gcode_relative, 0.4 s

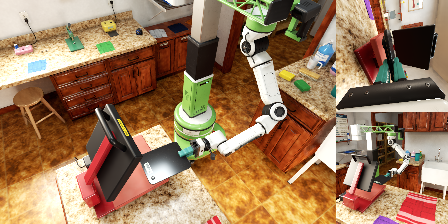R 531 -564 1047, -6 -100 1, 1 1 100, 16. Camera 1007 -915 2006, -59 34 -74, 50 87 0

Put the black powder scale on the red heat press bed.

G91 G1 X-65.1 Y-58.2 Z-9.3 A0.9 B-1.2 C3.5 S0.0
